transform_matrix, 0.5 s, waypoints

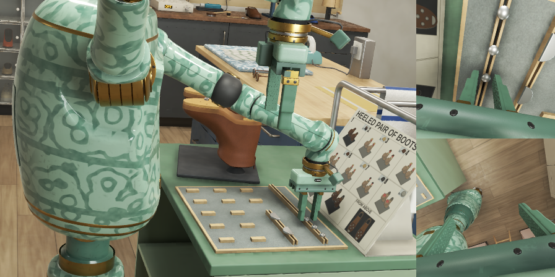R 319 -352 432, 0 0 -100, 0 -100 0, 110. L 546 177 34, -1 0 -100, -98 -19 1, 25. Base. Camera 84 -1454 702, 11 95 -28, 99 -8 10
right matrix: 1.000 0.002 -0.001 0.319 0.002 -1.000 0.001 -0.352 -0.001 -0.001 -1.000 0.432; gripper: 0.110
left matrix: 0.193 -0.981 -0.009 0.546 -0.981 -0.193 0.003 0.177 -0.005 0.008 -1.000 0.034; gripper: 0.025
base: 0.000 0.000 0.000

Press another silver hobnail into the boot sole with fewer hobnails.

right matrix: 1.000 0.002 0.000 0.319 0.002 -1.000 -0.002 -0.352 0.000 0.002 -1.000 0.432
left matrix: 0.193 -0.981 -0.008 0.546 -0.981 -0.193 0.004 0.177 -0.005 0.007 -1.000 0.035; gripper: 0.000
